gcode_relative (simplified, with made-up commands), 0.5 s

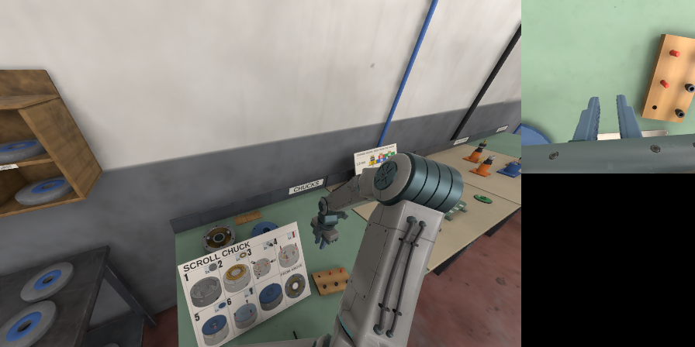R 476 -152 104, 0 0 -100, -94 -35 0, 20. Base. Camera 13 143 772, 85 -6 -53, -7 -100 0

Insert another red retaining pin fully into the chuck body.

G91 G1 X-78.5 Y-23.4 Z-22.5
